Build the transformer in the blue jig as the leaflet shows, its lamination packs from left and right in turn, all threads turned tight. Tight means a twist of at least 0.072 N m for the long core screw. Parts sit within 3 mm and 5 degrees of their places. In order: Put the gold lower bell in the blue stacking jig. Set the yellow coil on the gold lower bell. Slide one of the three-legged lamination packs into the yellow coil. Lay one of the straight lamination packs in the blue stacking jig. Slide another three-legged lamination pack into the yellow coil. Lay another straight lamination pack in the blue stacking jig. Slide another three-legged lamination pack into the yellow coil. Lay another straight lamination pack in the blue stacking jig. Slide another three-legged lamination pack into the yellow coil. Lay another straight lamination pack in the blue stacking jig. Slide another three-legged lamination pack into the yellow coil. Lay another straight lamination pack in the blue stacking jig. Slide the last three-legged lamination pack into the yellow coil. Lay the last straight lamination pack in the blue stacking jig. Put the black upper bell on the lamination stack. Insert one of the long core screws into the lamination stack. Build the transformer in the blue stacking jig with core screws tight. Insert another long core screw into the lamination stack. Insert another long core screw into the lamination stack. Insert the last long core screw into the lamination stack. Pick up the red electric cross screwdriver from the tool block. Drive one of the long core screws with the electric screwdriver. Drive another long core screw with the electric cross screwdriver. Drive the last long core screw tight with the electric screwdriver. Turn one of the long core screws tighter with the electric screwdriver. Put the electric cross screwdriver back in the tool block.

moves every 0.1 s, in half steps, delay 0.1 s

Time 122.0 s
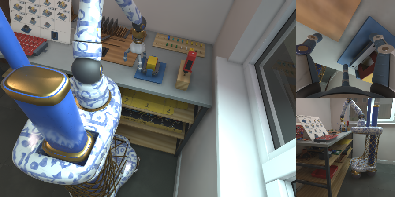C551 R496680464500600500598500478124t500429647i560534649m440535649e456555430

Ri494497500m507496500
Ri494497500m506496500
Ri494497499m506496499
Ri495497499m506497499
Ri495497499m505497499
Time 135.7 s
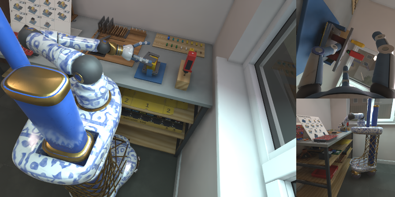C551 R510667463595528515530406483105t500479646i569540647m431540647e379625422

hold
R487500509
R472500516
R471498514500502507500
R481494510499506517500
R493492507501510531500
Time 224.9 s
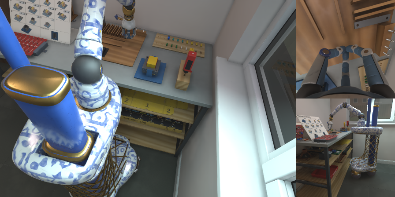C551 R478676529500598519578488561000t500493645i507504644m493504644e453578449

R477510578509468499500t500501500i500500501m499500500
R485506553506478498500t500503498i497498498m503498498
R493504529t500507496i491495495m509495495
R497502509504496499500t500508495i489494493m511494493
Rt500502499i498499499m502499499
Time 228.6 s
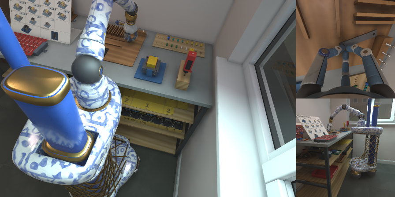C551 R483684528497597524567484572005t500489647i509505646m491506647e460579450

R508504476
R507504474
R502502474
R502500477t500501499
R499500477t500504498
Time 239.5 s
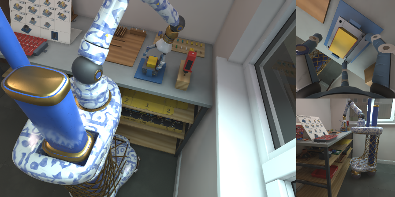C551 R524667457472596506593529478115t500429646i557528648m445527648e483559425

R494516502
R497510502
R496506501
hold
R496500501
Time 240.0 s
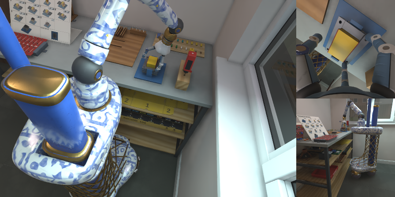C551 R523670457472596506593529478115t500429646i557528648m445527648e483560426

R497502502500502500500
hold
R497500499500500500500
hold
R500500500
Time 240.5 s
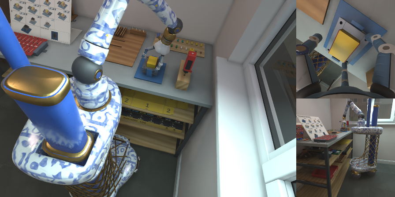C551 R522670457472596506593529478115t500429646i557529648m445527648e482560426

Ri506503500m492504500
Rm491505499
Ri507504500m489507498
R500502500i508505499m490506498
Ri506504499m497502500
Ri502503499m502500500
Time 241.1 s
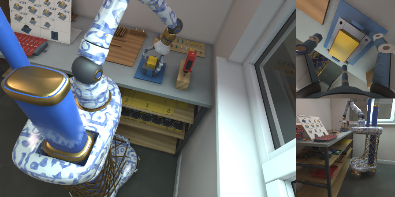C551 R522670458472596506593529478131t500429646i566533648m433534647e482560426

Ri499502499m505500500
Ri498502500m504501500
Ri498502500
Rm501501500
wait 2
R500482500t500505501i496498500m504498500
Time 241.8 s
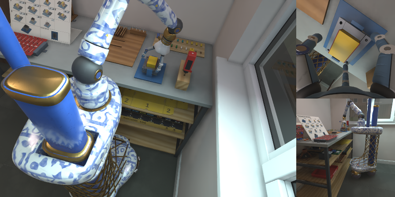C551 R522670458472596506593529478128t500429646i565537647m438535647e483560426

R500466500t500510501i491495500m509495500
R497458502t500510500i491495499m509495499
R493460507t500507500i491495500m509495500
R478470524503502498500t500504500i490494500m510495500e473486496
R459482544508502497500t500504500i490494500m511494500
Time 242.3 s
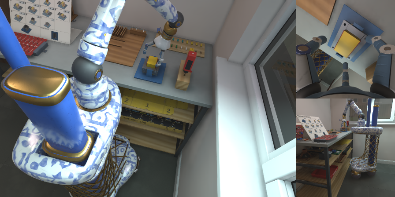C551 R520662460473596507593528478101t500441647i552530647m451528647e478556423

R436492566511502495500t500505500i490494500m510494500
R424496581513502494500t500507500i490494500m510494500
R415498590514504493500t500508500i490494500m510494500
R415498592514504493500t500508500i490494500m511494500
R412498592514504493500t500508500i489494500m511494500
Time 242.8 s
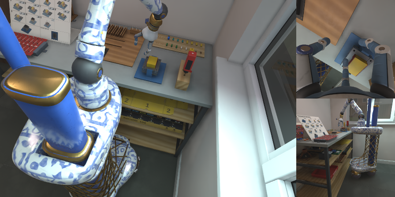C551 R504660478478596517594526478074t500450647i538522647m465520647e469553424

R414500591516504492500t500511500i489494500m511494500
R412500592516502492500t500512500i489494500m511494500
R415500592516502492500t500512500i489494500m506496500
R413500593516504492500t500512500i495497500m505497500
R415500592516504492500t500513500i495497500m503498500
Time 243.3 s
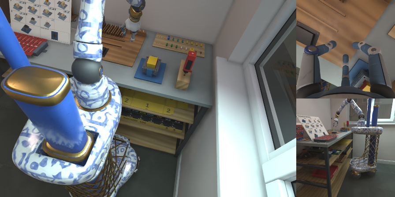C551 R479661505486594531595521479038t500469647i522513647m479512647e456554428

R415498592514504493500t500503499i495497498m505497498
R413500593516504492500t500510496i483490493m515491493
R413500593516504492500t500504500i499499500m501500500
R414500591516502492500t500508498i494496497m507496497
R413500593516502492500t500497502i507504503m493504503
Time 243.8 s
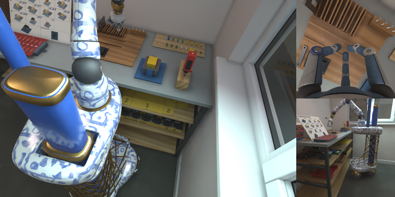C551 R459660527493591542596517478017t500479645i513507644m487507644e445559435

R415502592517504493500t500499501
R415500592517504493500
R415502592516502492500
R422504585514502493500
R433506573513502494500
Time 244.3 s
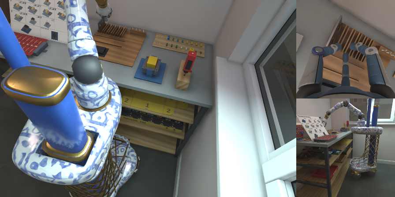C551 R435661554501584554596513477026t500479646i518510646m482510646e426577445

R453510552511502495500
R472514533
R488510515
R499504506502500499500
hold
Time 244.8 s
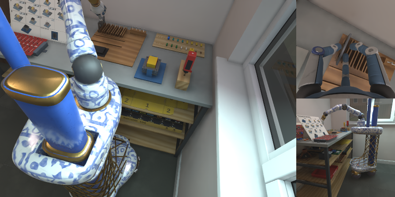C551 R428663562503582558597512477026t500479646i518510646m482510646e421586448

R502500499502500499500
hold
hold
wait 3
R503498501
hold
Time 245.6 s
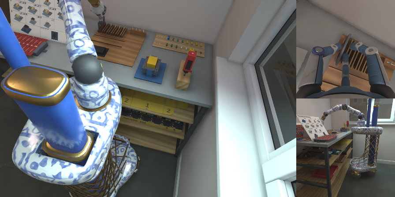C551 R428663562504581558597512477026t500479646i518510646m482510646e421586448

hold
R500500500
hold
R500508500
R500520500
R501532502501502502500
R501538502
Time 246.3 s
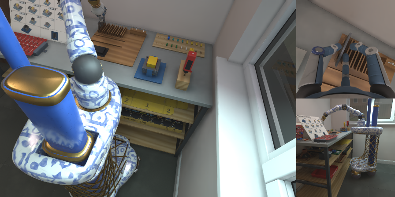C551 R429666562504581558596512477026t500479646i518510646m482510646e421588449

R502536499
R502528499
R500516500
hold
hold
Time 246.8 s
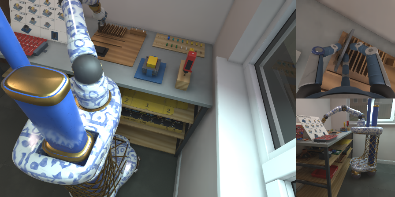C551 R429673562504581559596512476026t500479646i518510646m482510646e421591450

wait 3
Rt500504500i496498500m504498500
hold
Rt500504500i496498500m504498500
Rt500504500i496498500m504498500
Rt500504500i496498500m504498500
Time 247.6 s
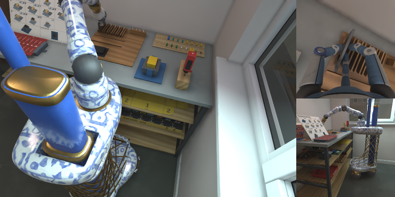C551 R429673562504581559596513476017t500483646i514508647m486508646e421591450

Rt500504500i496498500m504497500
Rt500502500i496497500m504497500
Rt500499500i496497500m505497500
Ri495497500m505496500
Ri500500499m506496499
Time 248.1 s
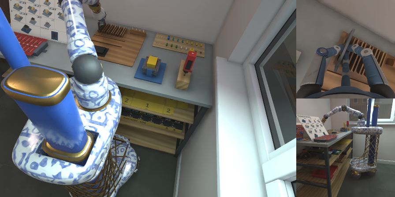C551 R429673562504581559596513476009t500485647i509505647m491506648e421591450

Rt500502499i498499499m502498498
Rt500512494i487492491m513491490
Rt500521488i476486481m523485480
Rt500526484i470483474m529482473
hold
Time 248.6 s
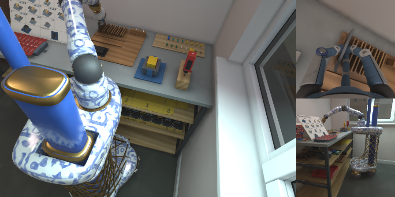C551 R429673562504581558596512476002t500487646i506504645m495504645e421591450

Ri472483475
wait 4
R497498499
hold
hold
R499482498
R499464498
R499438498
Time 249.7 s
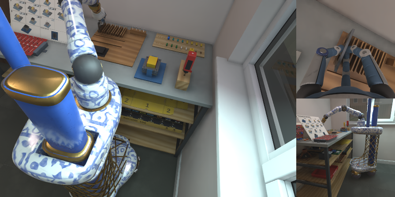C551 R429672562504581558596512476001t500488646i505504645m495505645e421591450

R500418500
R504408495499500498500
R512414485497500495500
R526436466495502489500
R541460449493504483500e474460464
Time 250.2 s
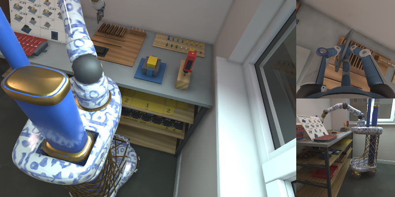C551 R430651560506582557597510476001t500488645i505504645m495505645e421579444

R554480433491504475500
R564492422489504469500
R568500414488506467500
R570502413488506467500
R568504414487506466500
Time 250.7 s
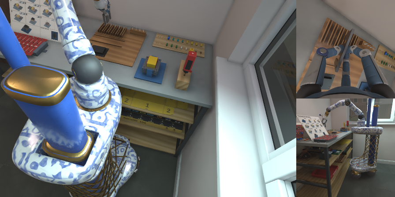C551 R445648541527582550595485473001t500488645i505504645m495504645e412570433

R568504414487508466500
R568506414488508467500
R570508413487506466500
R572510414487506466500
R570512413487506466500
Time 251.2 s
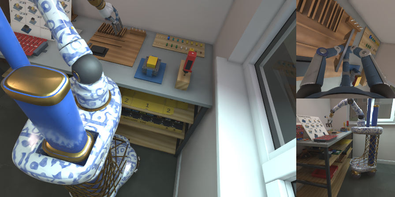C551 R464650519552576540585456472001t500488645i505504645m495504645e401571424

R570512413487508466500
R570510413487508466500
R571512415487506466500
R571512415488506467500
R570512413488506467500
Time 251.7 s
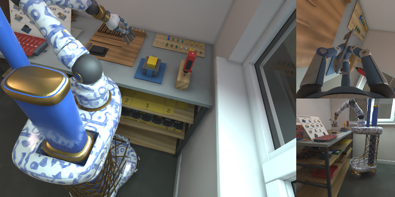C551 R482653496573561529568431474001t500488645i505504645m495504645e389581420

R570512413487506466500
R570512413487506466500
R569512416488508467500
R567512417489508469500
R562512423488506472500
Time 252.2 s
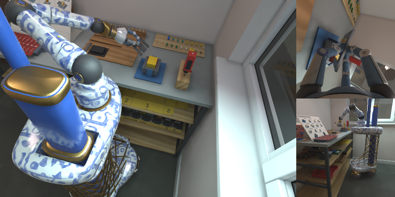C551 R500655474589541519544413479001t500488645i505504645m495504645e380602421

R549508439492504477500
R533504459495502484500
R517502479496502491500
hold
hold
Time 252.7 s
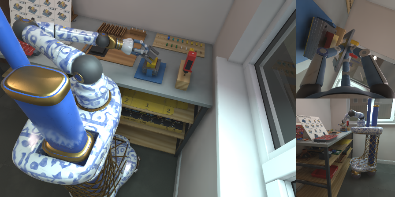C551 R510657462595528515530406484001t500488645i505504645m495504645e379616422

hold
hold
hold
hold
R500500500
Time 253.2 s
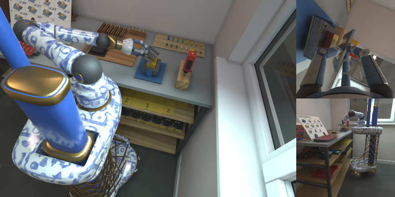C551 R510657462595528515530406484001t500488645i505504645m495504645e379616422

hold
hold
hold
R500514500
R500528500
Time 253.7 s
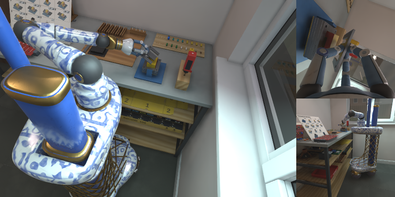C551 R510657463595528515530406484001t500488645i505504645m495504645e379616422

R500534500
R500532500
R500530500498500501500
R501526502
R503516501m527482475
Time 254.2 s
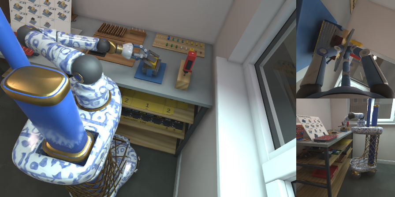C551 R510665463595527515529406484002t500487646i505504645m496505645e379624422

R502508499
hold
hold
Rt500508494i487492490m511490491
Rt500490499i507504500m492501500
Rt500491497i511506503m489503502
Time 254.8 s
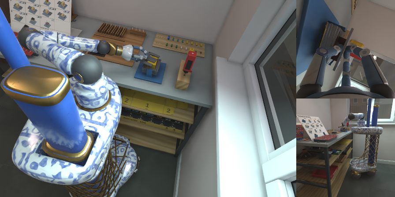C551 R510667463595527515529406484003t500485646i507503645m496505645e379625422

Rt500491497i515510506m483507507
R500500500501500502500t500496500i516510505m482505506
Rt500501502i516510504m481504504
Rt500503503i517510503m480505503
Ri517510502m481506502
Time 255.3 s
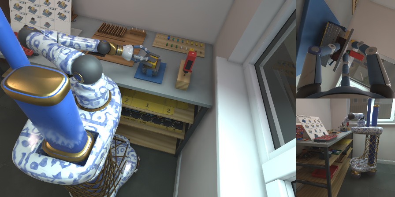C551 R510667463595528515530406484037t500476645i525515650m477512650e379624423

Ri517510501m482509501
Ri517510499m484513500
Ri517510498m485514499
Ri517510496m484513497
R498500501i517509495m484511496
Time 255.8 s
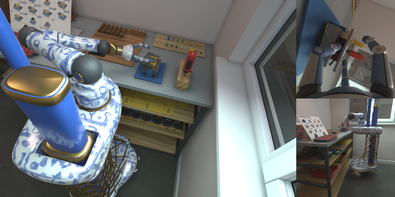C551 R510667463595528515530406484080t500479646i554531652m448529652e379624423

R486498507i513507496m486509495
R472498516499500503500m491506496
R472496516501502509500
R482494512501506516500
R492492506502510528500
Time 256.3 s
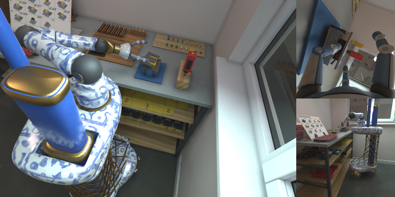C551 R505667465594530514533407484104t500479646i569540647m432540647e378621421

R499490503501512542500m499500500
R501486502503514551500
R504484502504516553500
R504486502505516554500
R506488501503516555500e653348495
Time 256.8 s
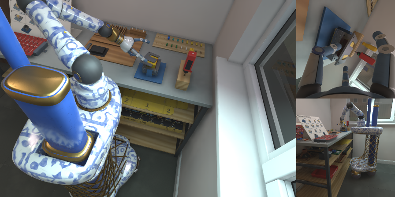C551 R504665466578562505561424477105t500479646i569540647m430540647e395583428

R509488499504516557500e662370484
R511490498503516555500
R511492498503516555500
R512492499504516557500
R512494497505514554500
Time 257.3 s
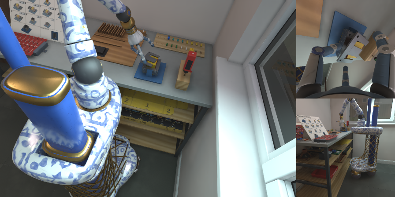C551 R505664465536593499586467463105t500479646i569540647m430540647e440551424

R509496496504514550500
R506498498503510541500
R504498499503508529500
R502500499501504516500
hold
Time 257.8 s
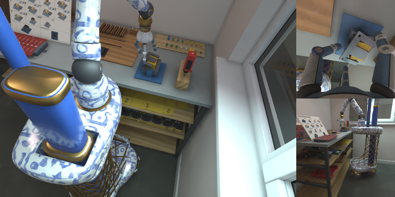C551 R506663465501600500588499453105t500479646i569540647m430540647e456550424

R500502500
hold
hold
hold
R502508499
R504518495
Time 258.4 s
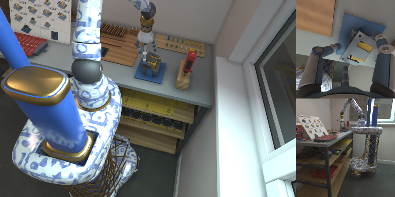C551 R506663465500600500588500453105t500479646i569540647m430540647e456551424

R504520495
R505516497500498500500
R503510498
hold
hold
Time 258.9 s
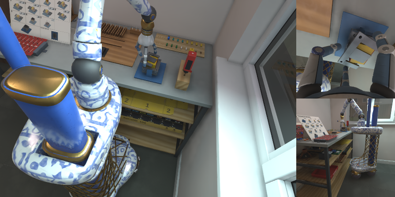C551 R507667464500600500589500454105t500479646i569540647m430540647e458552426

hold
Rt500508501i495498501m505497501
Rt500508500i491495502m510494503
Rt500506500i491495502m510494503
Ri491495502m509495502
Ri488494502m509496501
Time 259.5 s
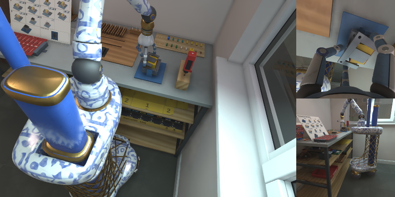C551 R507667464500600500589500454090t500486647i563536648m437535649e458552426

Ri486494502m510497501
Ri487495502
Ri488497502
Ri489499502
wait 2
R502488499500496500500
